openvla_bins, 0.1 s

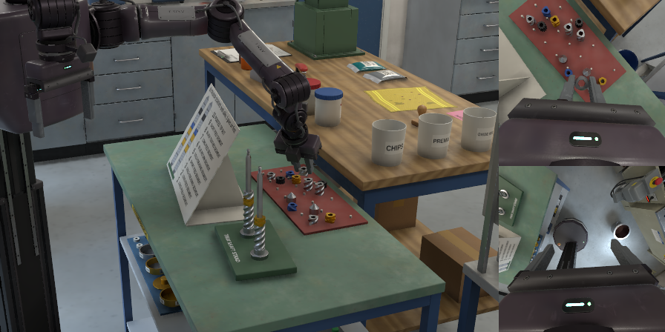R -341 -83 1331, 0 92 40, -58 33 -75, 110. L 144 4 1909, 22 62 76, 90 17 -40, 26. Base. Camera 924, 0 -92 -40

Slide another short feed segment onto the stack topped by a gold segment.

128 128 128 128 128 128 255 123 123 110 128 137 132 37 128 128 128
